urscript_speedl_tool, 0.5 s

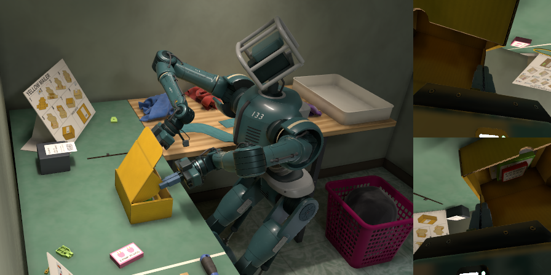R -154 849 1400, -64 72 -25, 32 -5 -95, 2. L -74 855 1223, -86 30 -41, 44 4 -90, 2. Base. Camera 991, 4 48 88, 100 -9 0

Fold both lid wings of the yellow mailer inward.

speedl(in_tool([0.009, -0.001, 0.001, 0.00, -0.08, 0.00]), a=5) # right
rq_move(205) # right
speedl(in_tool([0.008, 0.000, -0.003, 0.01, -0.07, -0.01]), a=5) # left
rq_move(255) # left
set_base([0.000, 0.000, 0.000])
